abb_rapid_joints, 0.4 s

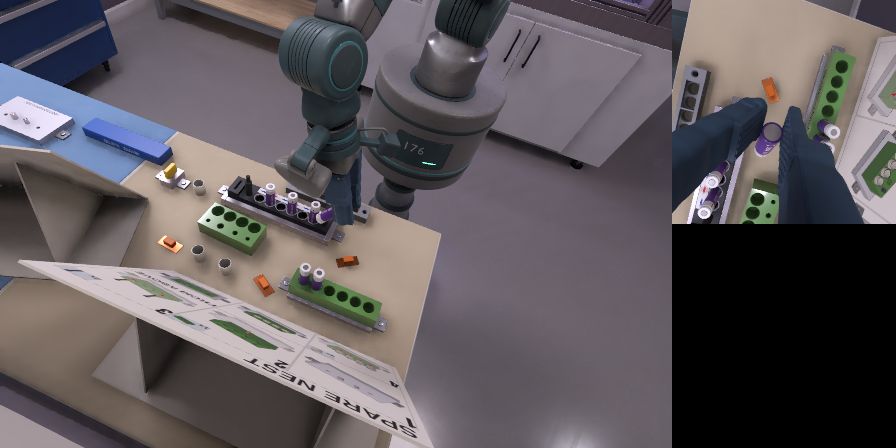R joints 20 35 97 19 54 64, 577 -131 157, 3 27 -96, 99 -10 0, 17. Torso joints 259. Base. Camera 950 -111 605, -61 -5 -79, -26 95 14
MoveAbsJ [20.2,34.6,96.7,19.1,54.0,63.7], vmax, fine, tool0;
g_MoveTo 17.0;
Set_torso [259.4];
Set_base [0.0,0.0,0.0];

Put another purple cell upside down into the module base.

MoveAbsJ [31.5,38.0,94.7,32.8,66.7,45.6], vmax, fine, tool0;
g_MoveTo 11.2;
Set_base [0.2,0.0,0.0];
